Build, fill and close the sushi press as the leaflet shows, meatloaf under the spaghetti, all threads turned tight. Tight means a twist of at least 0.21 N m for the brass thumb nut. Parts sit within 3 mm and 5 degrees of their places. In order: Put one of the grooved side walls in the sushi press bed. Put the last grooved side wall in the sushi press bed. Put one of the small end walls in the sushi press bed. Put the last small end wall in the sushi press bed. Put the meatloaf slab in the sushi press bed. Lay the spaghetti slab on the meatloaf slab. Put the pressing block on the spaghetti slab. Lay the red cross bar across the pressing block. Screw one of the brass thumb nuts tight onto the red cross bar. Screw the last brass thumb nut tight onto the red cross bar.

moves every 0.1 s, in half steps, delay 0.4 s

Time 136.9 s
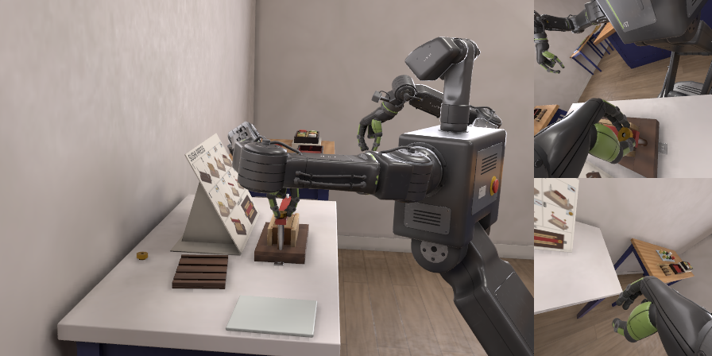C512 R582576724498600498436500577022t515528624i524565626m507565625r490540566l478539560e669554719 L511602617501600500415501447019t520470624i524438625m506435625r490457556l478458551e498556534

L498494501t500502500i500498500m500498500
L498494501t499504500i500496500m500496500
L500484500t497509500i500491500m500491500r500501502l500501501
L501464497t495514500i500485500m500488500r500502504l500502504
L480458492498494501500t496511500i500489500m500492500r500504505l500501503
L437470482500478500500t497505500i500495500r500501506l501501505
L406486472500462500500r500500504e511496470
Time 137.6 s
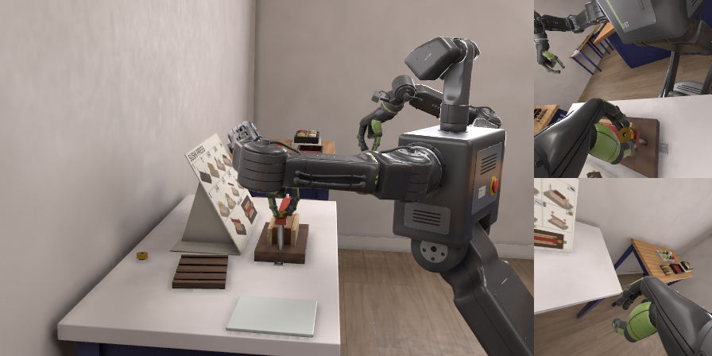C512 R582576724498600498436500577022t515528624i524565626m507565625r490540566l478539560e670554719 L511601618501600500415501448025t521473624i524434625m506432625r490457556l478458551e498556534

L398500468500448500500r500499503l500500503e513498467
L399506470500438500500r500500502l500500502e516502463
L406508472499434503500r500500502
L407506477499434503500
L403506479500434500500r500500501l501500501
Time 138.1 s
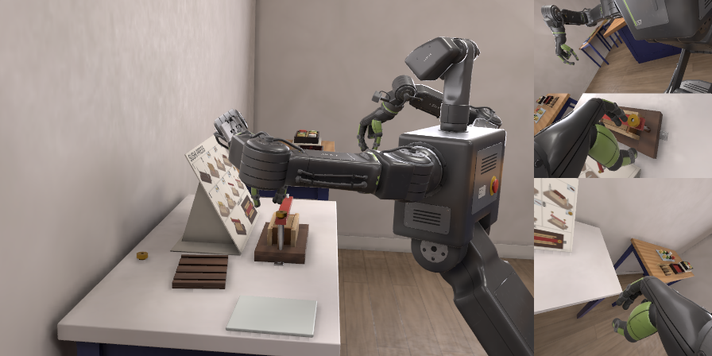C512 R582576724498600498436500577022t515528624i524565626m507565625r490540566l478539560e670554719 L499594615501600500424501435049t516485624i524422625m506422625r490459563l478460556e499554531

L401506483500434500500
L400508489499434503500
L402508495499434503500l500501501e495492513
L402506502501434502500e488488528
L402506509501434502500e484484540
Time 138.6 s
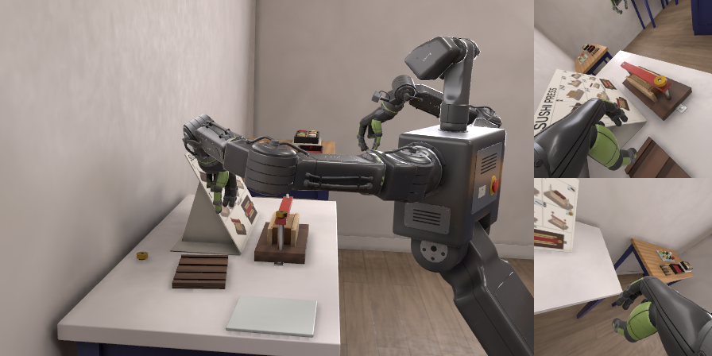C512 R582576724498600498436500577022t515528624i524565626m507565625r490540566l478539560e670554719 L471596609501600500475500403049t516485624i524422625m506422625r490459565l478460558e502555524

L404510515498434501500
L409522519498436501500
L413546521501436502500
L426568516501448502500
L452582511499470503500
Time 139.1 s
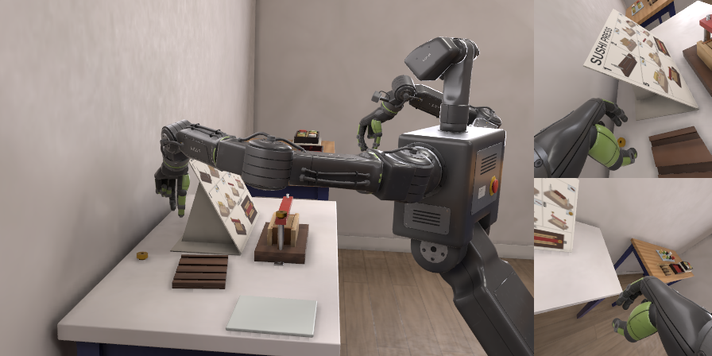C512 R582576724498600498436500577022t515528624i524565626m507565625r490540566l478539560e670554719 L444599609501600500536500407049t515485624i524422625m506422625r490459566l479461560e500553529

L476580507499486503500
L492566503e497524517
L500542500
L503518501
hold
